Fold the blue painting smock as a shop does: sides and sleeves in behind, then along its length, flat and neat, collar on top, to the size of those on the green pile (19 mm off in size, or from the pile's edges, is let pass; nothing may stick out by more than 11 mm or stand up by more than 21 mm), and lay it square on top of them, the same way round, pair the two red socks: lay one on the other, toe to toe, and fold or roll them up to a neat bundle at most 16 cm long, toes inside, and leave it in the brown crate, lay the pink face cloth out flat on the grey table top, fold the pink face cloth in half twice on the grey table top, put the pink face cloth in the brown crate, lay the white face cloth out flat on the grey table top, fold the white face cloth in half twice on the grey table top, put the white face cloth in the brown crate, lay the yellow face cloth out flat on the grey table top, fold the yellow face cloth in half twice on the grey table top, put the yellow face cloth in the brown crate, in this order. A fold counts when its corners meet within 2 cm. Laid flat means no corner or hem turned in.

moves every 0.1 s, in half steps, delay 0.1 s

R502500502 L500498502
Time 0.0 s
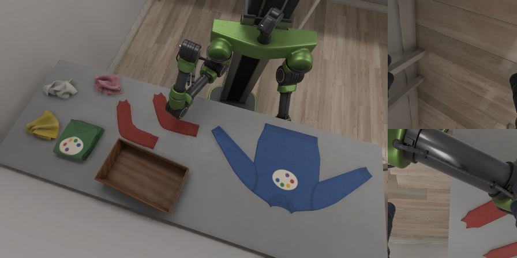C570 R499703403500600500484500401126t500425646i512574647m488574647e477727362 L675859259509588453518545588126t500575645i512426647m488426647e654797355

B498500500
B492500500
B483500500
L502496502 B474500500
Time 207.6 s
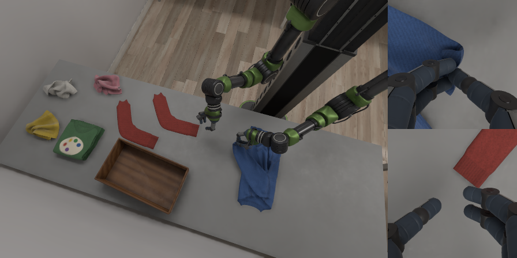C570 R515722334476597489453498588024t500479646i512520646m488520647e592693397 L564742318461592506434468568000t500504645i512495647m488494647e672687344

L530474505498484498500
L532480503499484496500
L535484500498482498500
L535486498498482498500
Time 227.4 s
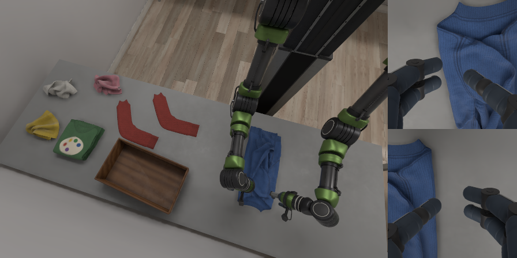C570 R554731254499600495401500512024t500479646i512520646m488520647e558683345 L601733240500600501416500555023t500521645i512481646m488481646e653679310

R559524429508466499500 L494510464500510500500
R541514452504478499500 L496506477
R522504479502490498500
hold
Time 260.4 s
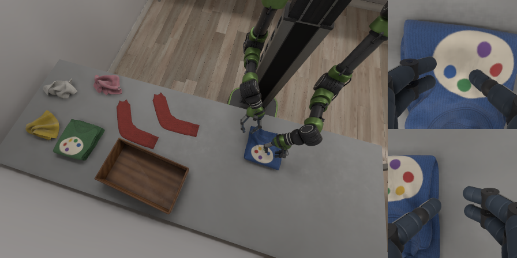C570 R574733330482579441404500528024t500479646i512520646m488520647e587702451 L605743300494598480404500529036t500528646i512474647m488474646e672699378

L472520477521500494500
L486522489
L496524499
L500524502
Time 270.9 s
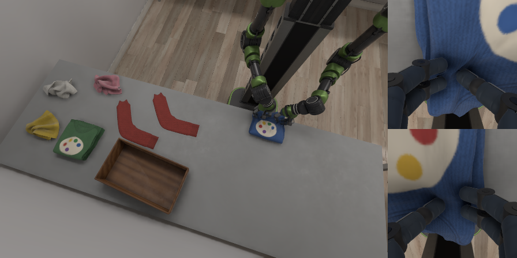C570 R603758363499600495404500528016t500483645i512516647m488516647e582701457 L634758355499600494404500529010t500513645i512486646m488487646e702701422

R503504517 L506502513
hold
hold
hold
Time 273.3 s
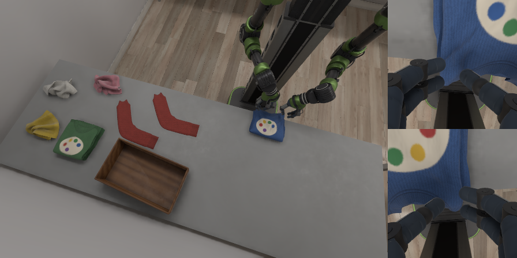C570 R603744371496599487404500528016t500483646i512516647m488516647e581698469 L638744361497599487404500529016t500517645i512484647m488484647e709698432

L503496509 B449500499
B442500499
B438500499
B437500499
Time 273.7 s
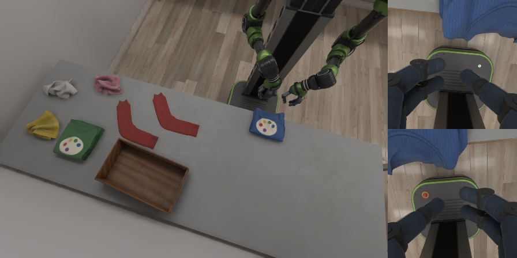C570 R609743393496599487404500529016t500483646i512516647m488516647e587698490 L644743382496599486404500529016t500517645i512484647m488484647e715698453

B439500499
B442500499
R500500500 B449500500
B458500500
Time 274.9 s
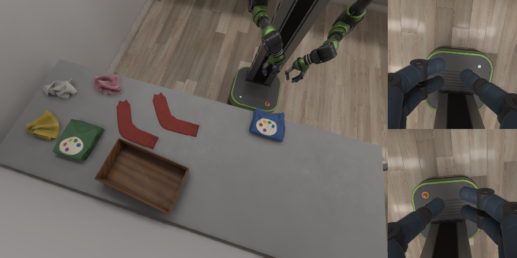C570 R621744432496599487404500529016t500483646i512516647m488516647e600698530 L655743421496599487404500529016t500517645i512484647m488484647e727698492

hold
hold
hold
R499502496493488505500t500496500i500504500m500505500 L499502496492512501500t500505500i500495500m500495500
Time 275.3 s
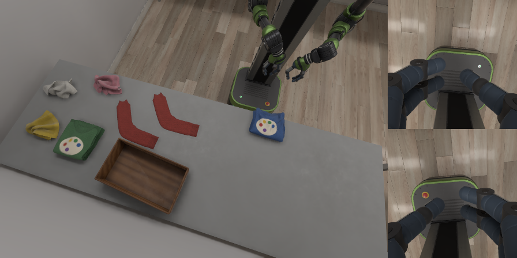C570 R621743433496599487404500529016t500483646i512516647m488516647e600698530 L656743422496599486404500529016t500517645i512484647m488484647e727698492

R497504493486476510500t500487500i500513500m500513500 L499504494484524501500t500514500i500487500m500486500
R495504493482466511500t500480500i500521500m500521500 L501504492478534500500t500521500i500479500m500479500
R493504493480464513500t500474500i500526500m500526500 L502504490476536500500t500526500i500474500m500474500
R493504491480464513500t500473500i500528500m500528500 L500506490476536500500t500527500i500472500m500472500
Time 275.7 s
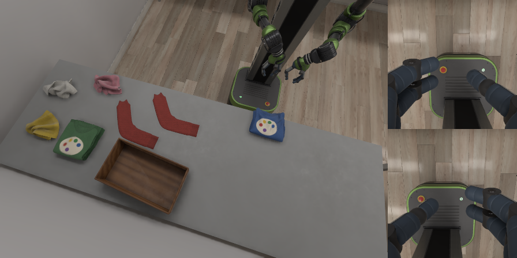C570 R620744431493597478401497515044t500469646i512530647m488530647e599698532 L655744420493597478410503543045t500532646i512470647m488470647e728697493

R493506491480464513500t500472499i500529499m500529499 L500506490477534502500t500528500i500471500m500471500
R493506491480464513500t500479499i500522499m500522499 L500506490477534502500t500521500i500478500m500478500
R493506493480466513500t500487499 L502506488475534502500i500487499m500487499
R493506493480466513500m500506500 L502506488476534500500
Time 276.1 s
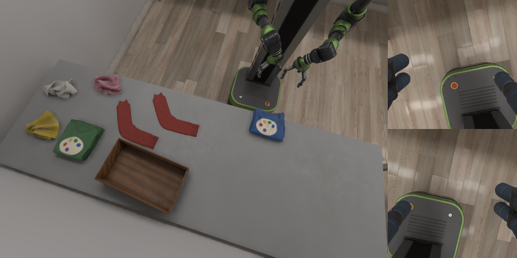C570 R619745429492593464401489493105t500438646i512561647m488561647e600697534 L655745418486593466421510560106t500562646i512439647m488439647e729696495

R493506491480466513500 L502506488476534500500
R493506491480464513500 L500506490478536500500
R493506491482464513500 L500506488478536500500
R493506491482464513500 L500506488476534500500
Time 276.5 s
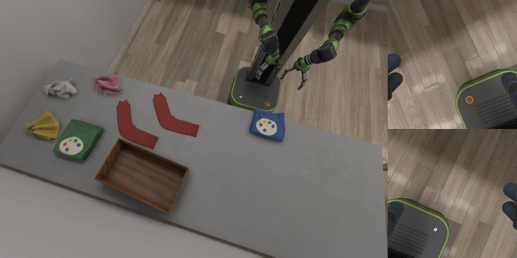C570 R618746427494588452405481477111t500435646i512563647m488564647e600696536 L655746416479588457434519572112t500565646i512436646m488436647e729696497

R492506490480466513500 L502506488475534502500
R492506490480466513500 L502506488475534502500
R492506490480464513500 L502506488478536500500
R492506490480464513500 L500506488478536500500
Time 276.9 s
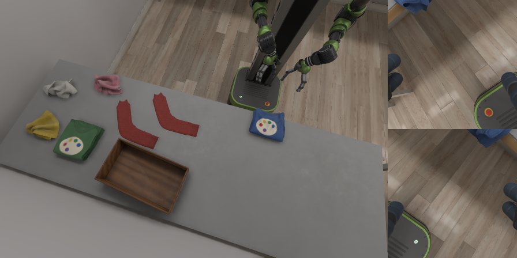C570 R617747425499581441414470460111t500435646i512563647m488564647e602696537 L655747413468581450450530581112t500565646i512436646m488436647e729695499

R492506490480464513500 L500506488476534500500
R492504488480466513500 L500506486475534502500
R494506489482466513500 L502506488476534500500
R494506489482466513500 L502506488478534500500
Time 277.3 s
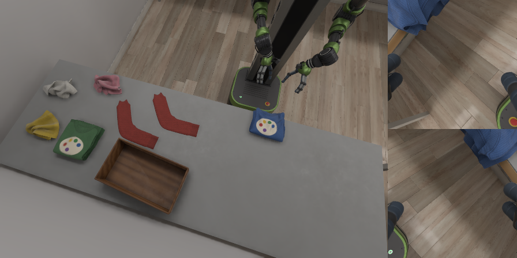C570 R615748423508573432427457446111t500435646i512563647m488564647e605695537 L655748411456573447469543585112t500565646i512436646m488436647e727695501

R492506490480464513500 L502506486478534500500
R492506490480464513500 L500506486476534500500
R490506490480464513500 L500506486476536500500
R492506488480466513500 L500506486475536502500
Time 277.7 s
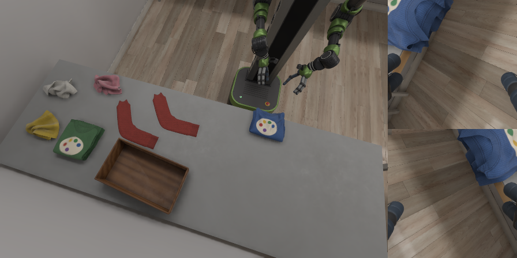C570 R614749420520564426446443437111t500435646i512563647m488564647e609696535 L655749408443564448489556582112t500565646i512436646m488436647e722696501

R492506488480466513500 L500506486477534502500
R492506488482466513500 L502506486478534500500
R490504488482466513500 L502506486476534500500
R492506488482464513500 L500506486476534500500
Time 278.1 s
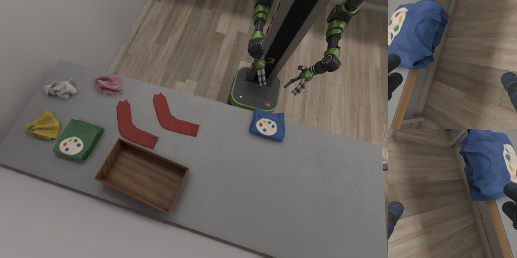C570 R613750418530557423463433436111t500435646i512563647m488564647e611697533 L655749406433557452504566575112t500565646i512436646m488436647e719696500

R492506486480466513500 L498508486475534502500
R495512483473476514500 L495512483471524503500
R497518479465486512500 L491518482466514508500
R499524480461492512500 L487522482463508512500
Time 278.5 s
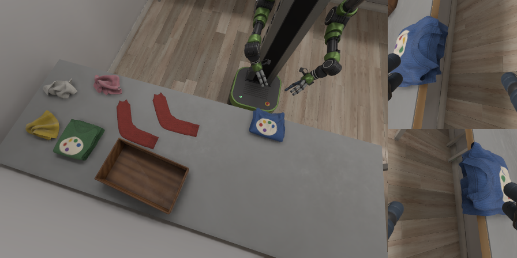C570 R612751416542549424481423440112t500435645i512564646m488564647e612698529 L654751403424549458517578561112t500565646i512436646m488436647e716698498

R502524478461496512500 L487524482461504512500
R502524478461496512500 L487524482461504512500
R500522476462496510500 L487524482461504512500
R500524476462496510500 L487524482461504514500
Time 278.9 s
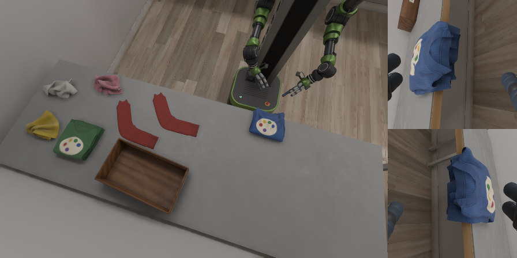C570 R612755411542533416489409459112t500435645i512564646m488564647e612698530 L652755399419533452513591540112t500565646i512436646m488436647e717697499

R500524476461496512500 L487524480461504514500
R500524476461496512500 L487524480461504512500
R500524476461496512500 L487524480461504512500
R500524476461496512500 L487524480461504512500
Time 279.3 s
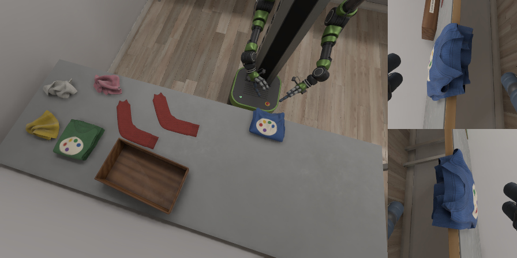C570 R612759407544514411496402482112t500435645i512564646m488564647e611698528 L649759396415514449506598517112t500565646i512436646m488436647e716698497

R500526476461496512500 L487526480463504514500
R500526476462496510500 L487524480463504512500
R500526476462496510500 L487526480461504512500
R500524474461496512500 L485526479461504512500
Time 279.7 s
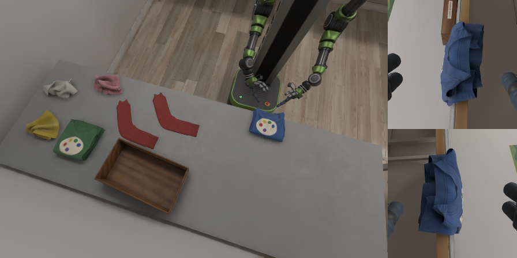C570 R613763401546493412503401510112t500435645i512564646m488564647e608701519 L646763391413493451498600490112t500565646i512436646m488436647e714701488

R500522476463496512500 L487524480463504512500
R499516484474498508500 L493516485474502508500
hold
R500500500
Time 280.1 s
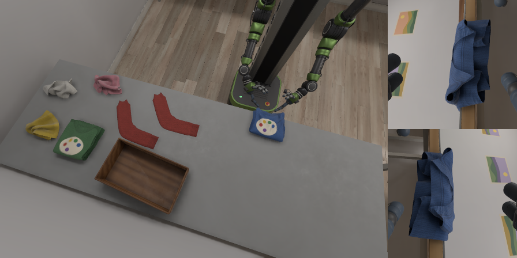C570 R612766398549479415508404528112t500435645i512564646m488564647e606703510 L644767388413479455491596472112t500565646i512436646m488436647e711703479

R502498502500500502500
hold
hold
R494502485496500501500 L494502485496500501500
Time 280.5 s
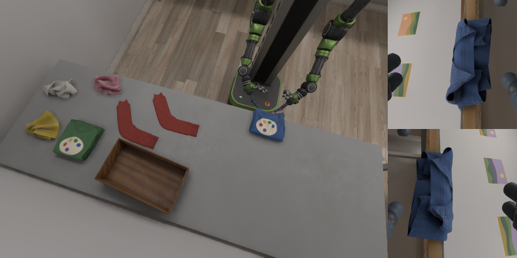C570 R612767397549478415509405529112t500435645i512564646m488564647e605703510 L644767388413478455491595471112t500565646i512436646m488436647e711703478

R491506470491500503500 L491506470492500501500
R487508459489500502500 L487508459489500502500
R487510457489500502500 L487508457489500502500
R487508457489500502500 L487508457489500502500
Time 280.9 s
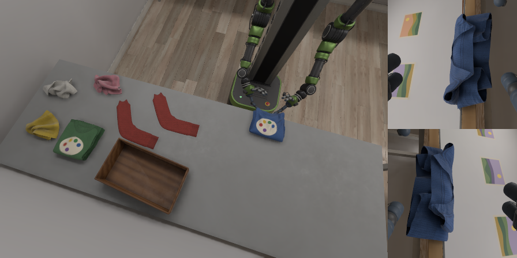C570 R611767393549475416510406533112t500435645i512564646m488564647e604703504 L643768384413476456490594467112t500565646i512436646m488436647e709703472

R487506459491500505500 L489508459489500502500
R490504464493500505500 L490504464491500503500
R491502468495500503500 L491502468
R493500472496500501500 L491498470496500501500
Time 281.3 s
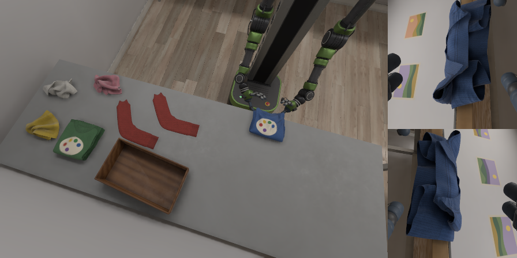C570 R609769385550471418512409539112t500435645i512564646m488564647e599703490 L640769375414471458489591461112t500565646i512436646m488436647e705703459

R491498472496500501500 L491498472
R491498472496500501500 L491498472498500502500
R492498474 L492498474496500501500
R497494483496500501500 L494494485496500501500
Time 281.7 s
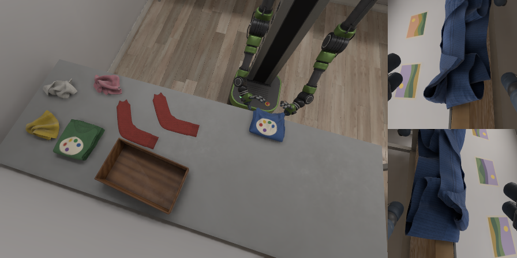C570 R607769380550470419512410541112t500435645i512564646m488564647e597702484 L639769371414470459488590459112t500565646i512436646m488436647e704702453

R499488494496500501500 L499488496496500501500
R501484504494500501500 L501484504496500501500
R501482508494500501500 L503482507494500501500
R501482508 L501482506494500501500
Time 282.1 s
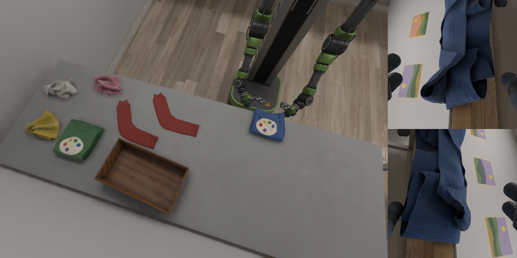C570 R607767378550468420513411544112t500435645i512564646m488564647e597702482 L638768369414468459487589457112t500565646i512436646m488436647e703702451

R501482506496500501500 L501484506494500501500
R503486507 L503486509
R504490511498500502500 L504488513
R506492515 L506492515
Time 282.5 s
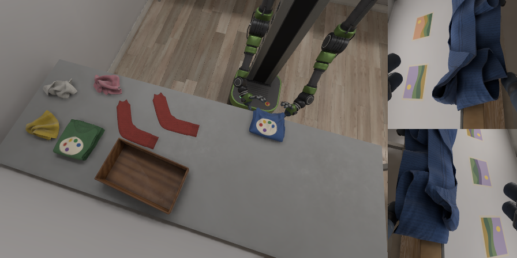C570 R607765379550466420513412546112t500435645i512564646m488564647e598702485 L639765370414466461487588454112t500565646i512436646m488436647e704703454

R505490517 L506492515
R505492517 L506492515
R506492515 L505492517
R504490515 L504490515
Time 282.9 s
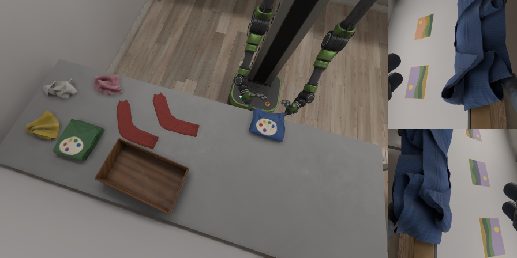C570 R608763382550466421514412546112t500435645i512564646m488564647e599703490 L639763372414466461487588454112t500565646i512436646m488436647e705703458

R504488515 L504488513502500500500
R504488513 L504488513
R504488513502500498500 L504486513
R504486513 L504488513502500500500
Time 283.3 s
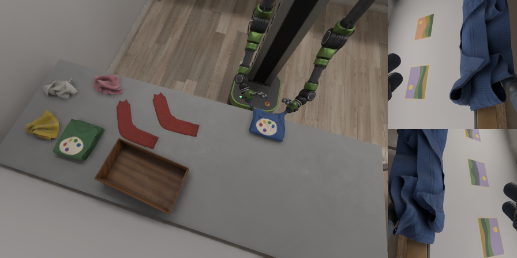C570 R609762384550466421514412546112t500435645i512564646m488564647e601703495 L640762375414467460487588454112t500565646i512436646m488436647e707703464

R504486513 L504488513
L503490509
hold
L502498502
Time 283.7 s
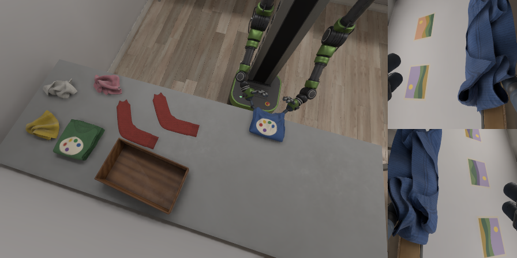C570 R609760386550467420513412545112t500435645i512564646m488564647e602703498 L641760376415467460487588455112t500565646i512436646m488436647e708703467

hold
hold
R502492500506500499500t500503500i500497500m500498500 L498494500504500499500t500499499i500503500m500503500
R500488500513500496500t500511500i500489500m500490500 L496488499511500496500t500490499i500511500m500511500
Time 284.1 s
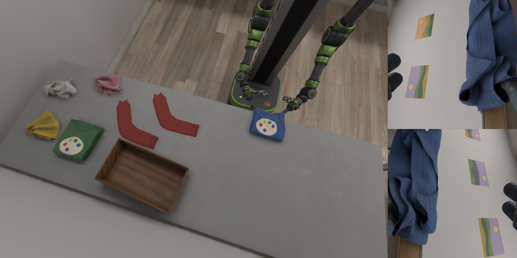C570 R609760386550467420513412545112t500435645i512564646m488564647e602703498 L641760376415467460487588455112t500565646i512436646m488436647e708703467

R500484498515500494500t500512500i500488500m500488500 L496484497515500494500t500489500i500512500m500512500
R497484495515500494500t500512500i500488500m500489500 L496484497517500495500t500488500i500512500m500512500
R497486493515500496500t500512500i500488500m500489500 L497484493515500496500t500488500i500512500m500512500
R497486491517500497500t500512500i500488500m500488500 L495486493515500496500t500488500i500513500m500512500
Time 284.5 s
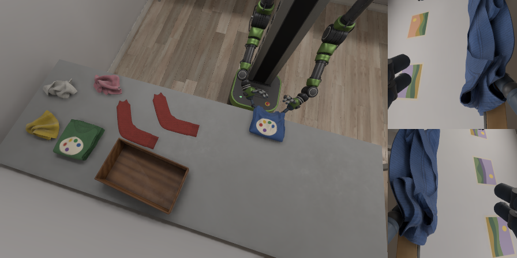C570 R609758385549472418511408538089t500446646i512552646m488554647e603703502 L640758376414473458489592463090t500555646i512447646m488447646e709703471

R498486489517500495500t500512500i500488500m500488500 L493488491517500495500t500488500i500512500m500512500
R498486487519500493500t500505500i500495500m500489500 L493486491519500493500t500499500i500501500m500501500
R498488487519500493500t500505500i500495500m500495500 L494486487521500494500t500492500i500506500m500506500
R496490485521500494500t500504500i500496500m500495500 L496488487521500494500t500497500i500503500m500503500
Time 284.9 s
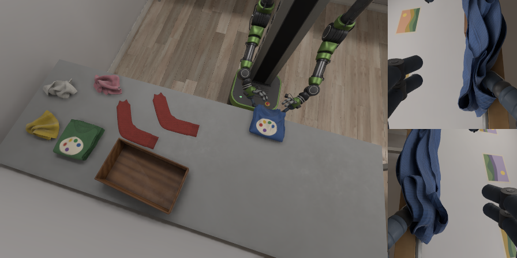C570 R608756383549480415508404527064t500459646i512540646m488541647e604703505 L639756374413480455492596473066t500543646i512460646m488459647e710703473

R496490485521500494500t500506500i500495500 L496492485521500494500t500495500i500505500m500505500
R496492485521500494500t500502500i500498500 L496492485521500494500t500495500i500504500m500504500
R496492487521500494500t500506499i500495499m500495499 L494492485521500494500t500485498i500511499m500511499
R494492487521500494500t500499500i500501500m500499500 L496492487521500494500t500496500i500503500m500503500
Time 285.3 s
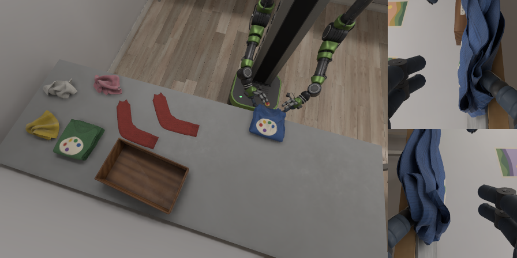C570 R608754380548489413504401514055t500464646i512536647m488536647e604703505 L638755371412489453496599486058t500539646i512463647m488463647e710703473

R494492487521500494500t500499500i500501500 L496492487521500494500t500502500i500499500m500499500
R494492485521500494500m500502500 L496492485521500494500
R496494485521500496500 L494494485521500494500
R496494485521500496500m500501500 L496496485519500493500
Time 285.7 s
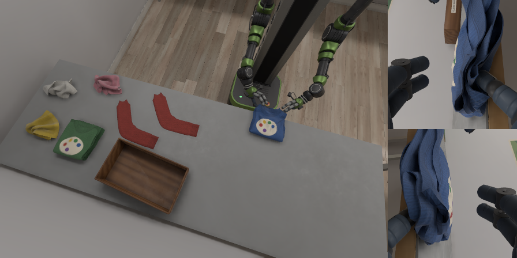C570 R607754377548499412500400501055t500463645i512536646m488535647e603703503 L637754368412499452500600499052t500535645i512466646m488465646e709703472

R496496487519500495500 L496498487519500493500
R497498491517500495500 L498498489515500494500
R499500496 L499498494511500498500t500501500
hold
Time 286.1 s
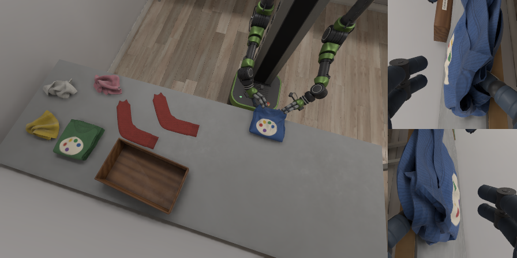C570 R606753375548509413497401489056t500463645i512536646m488536647e602703500 L636753366412509453503599511055t500537645i512465646m488464646e708703469

hold
hold
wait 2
R501500506498500500500 L501500506498500500500
R502500511496500501500 L502500513496500499500
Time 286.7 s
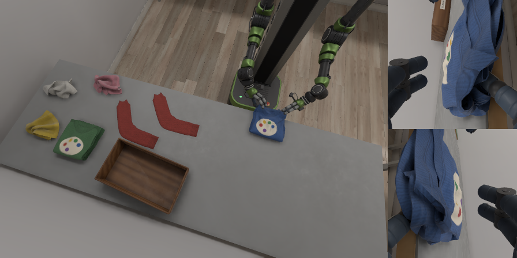C570 R606753375548510413496401487056t500463645i512536646m488536647e602703499 L636753365412510453504599514055t500537645i512465646m488464646e708703468

R504500515496500501500 L501500516494500501500
R506498515496500501500 L501498516
R506498515494500501500 L502498514493500503500
R506498515494500501500 L504498515
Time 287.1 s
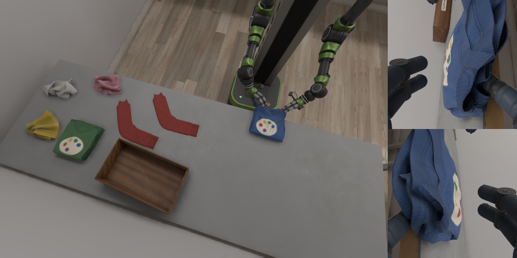C570 R607753377548508413497401489056t500463645i512536646m488536647e603703501 L637754368412508453503599511056t500537645i512465646m488464646e709703470

R504498513494500501500 L504500515494500501500
R504498513496500501500 L502500514496500501500
R502500511496500501500 L502500511496500501500
L501498506
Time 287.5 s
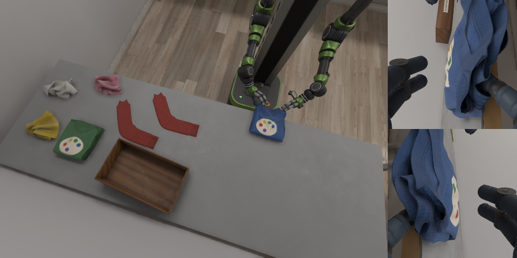C570 R607753379548505412498400493056t500463645i512536646m488536647e604703504 L637754370412505452502600507056t500537645i512465646m488464646e710703473

hold
hold
hold
R502500500t500505500i500495500m500495500 L500500502t500495500i500505500m500505500
R500502500 L498502500
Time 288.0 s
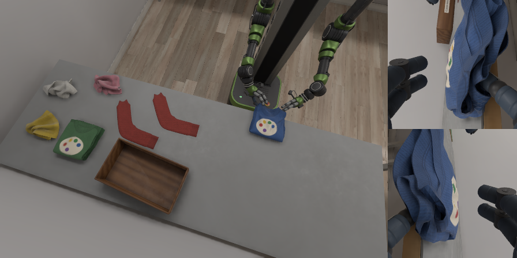C570 R607753379548505412498400493056t500463645i512536646m488536647e604703504 L637753370412505452502600507056t500537645i512465646m488464646e710703473

R500504500502500500500t500505500m500495500 L498504500t500495500
R500506500t500505500i500495500m500495500 L500506500502500500500t500495500i500505500m500505500
R502506500502500500500t500505500i500495500m500495500 L500506502504500499500t500495500i500505500m500505500
R502506502502500498500t500505500m500495500 L500506502t500495500i500505500m500505500
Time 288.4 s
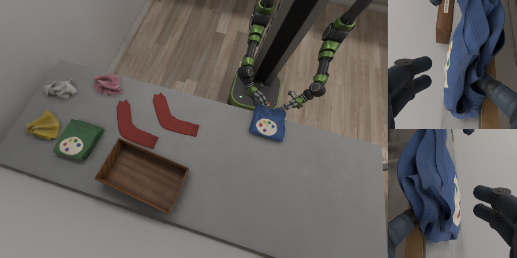C570 R607755379548506412498400493044t500469646i512530646m488530647e604703504 L637755370412506452502600508044t500531645i512470646m488470647e710703473

R500506502504500499500t500505500i500495500m500495500 L500506502502500498500t500495500i500505500m500505500
R500506502t500505500i500495500m500495500 L502506502502500498500t500495500i500505500m500505500
R500506500504500499500t500505500m500495500 L502506500504500499500t500495500i500505500m500505500
R500506502t500505500i500495500m500495500 L502506500t500495500i500505500m500505500
